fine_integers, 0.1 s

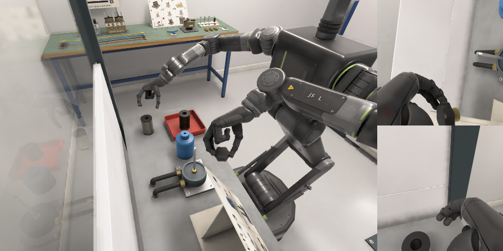R 588 -302 135, 32 49 -81, 84 -54 0, 72, tips 15 3 124, 24 90 125, 7 90 125, -10 40 66, -21 39 59. L 460 189 273, 29 46 -84, -84 54 0, 35, tips 15 -20 124, 24 -70 125, 6 -71 125, -10 -43 56, -22 -42 51. Base. Camera 680 515 709, -26 -70 -66, -94 34 0
58810,-30157,13513,-23992,-13142,-7800,7239,1516,287,12446,2416,9006,12549,650,9046,12549,-962,3999,6550,-2145,3927,5945,45987,18929,27331,-12544,22878,3733,3528,1474,-2023,12437,2378,-7024,12528,625,-7078,12535,-998,-4321,5570,-2193,-4200,5087,0,0,0

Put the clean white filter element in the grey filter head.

59222,-29432,12179,-23998,-13140,-7797,7244,1523,295,12448,2413,9023,12548,646,9064,12550,-963,4002,6564,-2091,3953,5864,46002,18936,27332,-12552,22886,3725,2057,1739,-5213,11445,2174,-5420,12050,582,-5563,12019,-1010,-4348,5556,-2156,-4200,5082,-16,-5,0
